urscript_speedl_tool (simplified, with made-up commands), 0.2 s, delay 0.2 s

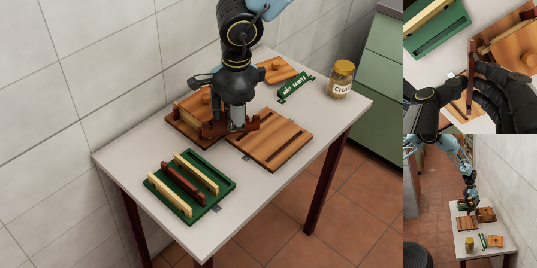R 55 671 676, -1 100 6, -16 -6 98, 3, tips 0 -13 175, 30 13 177, 0 13 177, -30 13 177. Camera 766, -2 73 69, 100 3 0

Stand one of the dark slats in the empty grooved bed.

speedl(in_tool([-0.090, 0.050, 0.000, 0.01, 0.06, -0.98]), a=5)
rq_move(255)
set_thumb([0.000, 0.000, 0.000])
set_index([0.000, 0.000, 0.000])
set_middle([0.000, 0.000, 0.000])
set_ring([0.000, 0.000, 0.000])
